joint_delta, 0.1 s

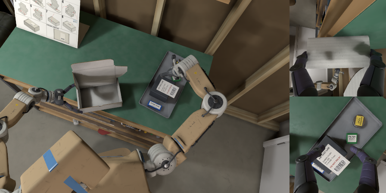R joints 121 64 -124 86 -66 5 -154, 464 -515 137, 33 -2 -95, -9 -100 0, 68, tips 0 -43 146, 0 42 146. L joints 78 14 -112 53 -15 45 -30, 486 2 42, -7 -84 -54, 100 -8 0, 126, tips 0 85 138, 0 -83 140. Torso joints 490. Base. Camera -7 -122 1230, 32 -18 -93, -28 -96 9

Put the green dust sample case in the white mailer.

R436457463332557581388501t500500500i500501500 L499500500499501501499500t500480508i500535510 B500500500
